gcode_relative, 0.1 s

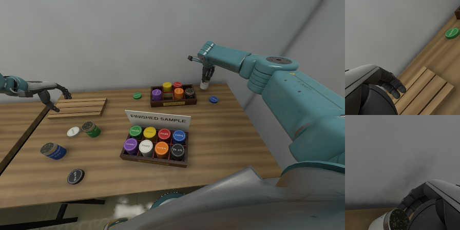R 663 -445 91, 0 0 -100, 50 -86 0, 43, tips 15 18 124, 21 75 125, 4 76 125. L 657 316 143, 0 0 -100, -92 38 0, 65, tips 15 -7 125, 22 -87 125, 4 -86 125. Base. Head -20 51. Camera 139 -26 516, 58 -21 -78, -35 -94 0

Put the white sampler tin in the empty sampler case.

T1 G91 G1 X0.2 Y0.1 Z0.6 A0.0 B0.0 C0.0 S28.4
T1 M100 (thumb) -0.1 -1.3 1.0
T1 M100 (index) 0.0 1.7 0.9
T1 M100 (middle) -0.1 0.6 1.0
T2 G91 G1 X0.0 Y0.0 Z0.0 A0.0 B0.0 C0.0 S64.7
